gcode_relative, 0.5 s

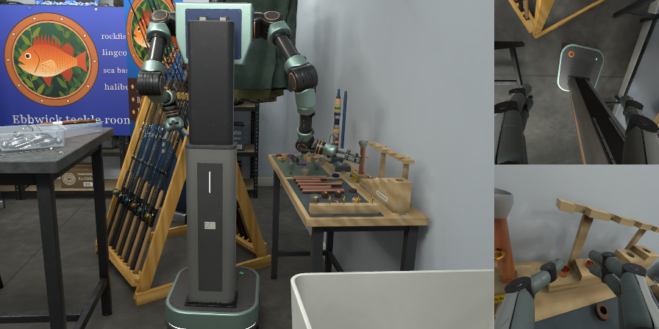R -59 -615 120, -28 -93 -24, -93 20 32, 36, tips 0 -27 146, 12 26 147, -12 26 147. L 145 191 115, -10 -20 -97, 15 -97 19, 126, tips 0 75 145, 12 -74 147, -12 -74 147. Base. Camera -1852 -230 496, 97 4 -22, 5 -100 1

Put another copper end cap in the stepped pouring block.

T1 G91 G1 X-1.0 Y-9.7 Z-21.6 A6.6 B-2.1 C-2.3 S35.9
